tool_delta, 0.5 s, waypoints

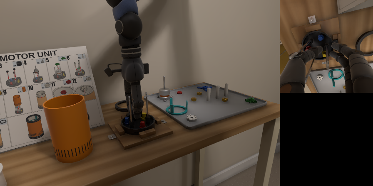R -29 251 556, 0 100 0, -17 0 98, 24, tips 0 -23 176, 15 25 178, -15 22 178. Base. Camera 307, -2 32 95, 100 7 0

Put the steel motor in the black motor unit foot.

R495507438500499504513t500489500i500507500m500510500 B500500500
